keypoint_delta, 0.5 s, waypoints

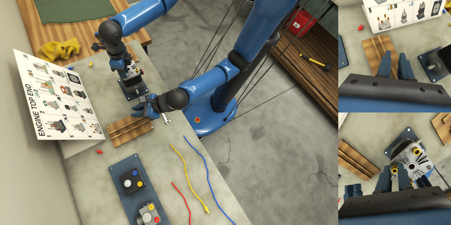R -176 677 480, 1 100 0, 8 0 100, 19. L -120 725 314, -76 64 4, 5 0 100, 20. Base. Camera 853, 3 92 40, 100 -3 0

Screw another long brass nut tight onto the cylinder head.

R500500500501501512499501488 L500500500500500500500500500 B500500500
